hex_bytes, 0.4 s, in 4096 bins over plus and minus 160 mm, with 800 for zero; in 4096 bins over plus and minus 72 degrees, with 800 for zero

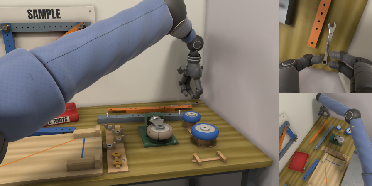R 248 387 1152, -2 100 6, -36 -6 93, 18, tips 0 -21 158, 15 20 160, -15 20 160. Base. Camera 434, -1 30 95, 100 2 0

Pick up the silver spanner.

7C78428BE8077FD8A8E0A800800800800800800800800800800800800
